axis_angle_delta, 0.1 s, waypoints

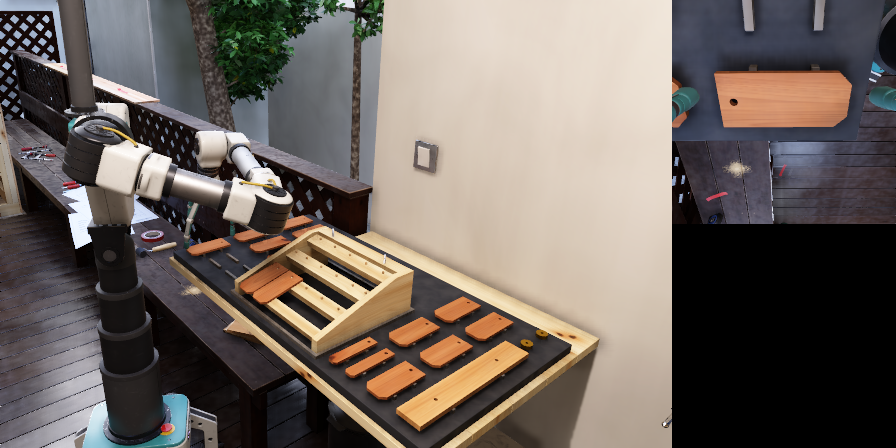R 228 158 83, -12 23 -97, -99 1 13, 160, tips 0 -86 200, 75 43 199, -75 43 199. Base. Camera 294 -1411 764, 20 90 -39, 98 -20 3

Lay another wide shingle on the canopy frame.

position: -0.3 0.4 -0.7; rotation: 0.67 -0.74 -0.10 1.0; gripper: 16.0; thumb: 0.0 0.0 0.0; index: -0.1 0.0 0.0; middle: 0.0 0.0 0.0
base: 0.0 0.0 0.0
